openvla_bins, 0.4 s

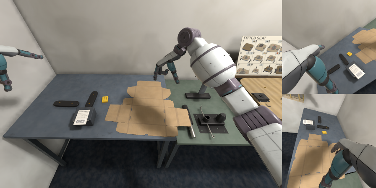R 147 -87 728, 13 85 51, -82 -19 53, 85, tips 21 -14 152, 22 129 153, 8 55 93. L -506 -76 518, 0 72 69, -9 69 -72, 119, tips 22 14 152, 38 -178 120, 6 -190 126. Base. Head 5 44. Camera 740, 0 -72 -69

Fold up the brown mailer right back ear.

162 159 178 137 81 116 183 128 128 128 128 128 128 128 128 128 128 128 128 128 128 128 255 128 128 128 128 128 128 128 128 128 128 128 128 128 128
